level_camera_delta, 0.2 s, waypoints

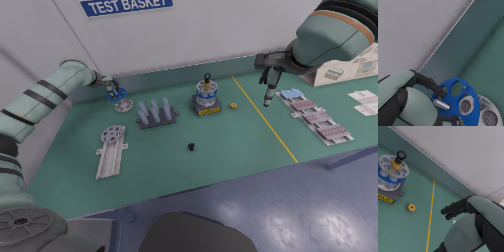R 199 234 290, 0 100 0, 25 0 97, 81, tips 13 -10 103, 18 89 104, 3 90 105. L -382 375 500, -2 100 4, 5 5 -100, 55, tips 15 -19 105, 18 -61 105, 3 -111 99. Base. Camera 464, -5 80 60, 100 6 0

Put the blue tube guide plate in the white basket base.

R500500500 L499513500500500500485t501497500i500503500m500500500 B500500500
